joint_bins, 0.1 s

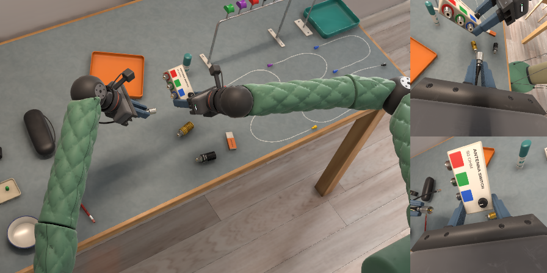R joints 80 42 -82 112 -138 68 76, 861 -82 957, 72 18 -67, 8 -98 -18, 55. L joints 70 34 -58 85 111 -81 125, 866 64 989, -17 -72 -67, -98 21 2, 12. Torso joints 589. Camera 75 701 2396, 37 -43 -82, -58 -80 16

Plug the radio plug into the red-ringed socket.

128 128 128 128 128 128 128 104 132 126 126 126 121 133 141 0 128
